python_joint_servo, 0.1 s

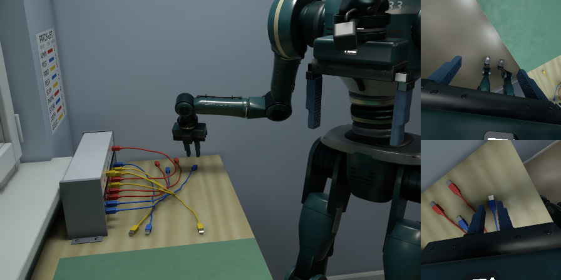R joints -25 18 55 96 11 -99 99, 73 -608 65, -29 -17 -94, -51 86 0, 24. L joints 106 34 -93 81 102 -98 47, 524 181 426, 0 0 -100, 0 -100 0, 110. Torso joints 484. Base. Camera 1074 430 615, -68 -65 -33, -68 73 -4
right.servo_j([-0.430, 0.322, 0.958, 1.678, 0.188, -1.723, 1.732])
right.gripper.move(0.024)
left.servo_j([1.848, 0.593, -1.629, 1.413, 1.784, -1.702, 0.827])
left.gripper.move(0.110)
torso.move(0.484)
base.move(0.000, 0.000, 0.000)

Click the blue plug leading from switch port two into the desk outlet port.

right.servo_j([-0.427, 0.322, 0.947, 1.658, 0.186, -1.706, 1.744])
